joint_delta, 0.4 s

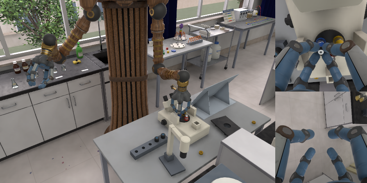R joints -87 -41 104 133 29 -91 110, 622 -520 468, 67 -21 -71, -20 -98 10, 50, tips 0 -35 179, 35 0 179, 0 35 179, -35 0 179. L joints 32 1 -16 112 0 -113 -36, 509 366 152, 0 0 -100, -94 34 0, 16, tips 0 18 178, 18 0 178, 0 -18 178, -18 -1 179. Torso joints 581. Base. Camera 1730 34 1073, -85 2 -52, 4 100 -2

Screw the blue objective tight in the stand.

R499500500500500500500499t500500500i500500500m500500500r500500501 L497497504500500504055485t500495498i494501497m500504498r507500497 B500500500
